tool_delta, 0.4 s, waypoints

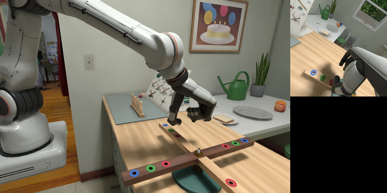R 152 248 498, -4 99 11, 93 -1 37, 27, tips 23 33 154, 23 100 156, 9 62 105, -14 57 94, -31 56 84. Base. Camera 367, 0 28 96, 100 -1 0

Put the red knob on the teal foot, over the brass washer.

R643539517501498489501t500500500i500500500m500500499r500500499l500499501
